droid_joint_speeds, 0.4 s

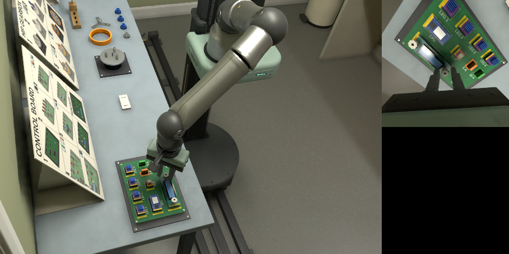R joints 8 55 -48 91 48 55 147, 484 -360 50, 0 0 -100, -63 -77 0, 25. Torso joints 530. Base. Camera 1128 -618 1087, -59 29 -76, 31 94 11

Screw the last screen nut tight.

[0.16, -0.12, 0.28, -0.01, -0.28, -0.12, -1.20, 0.77, 0.000, 0.000, 0.000, 0.000]
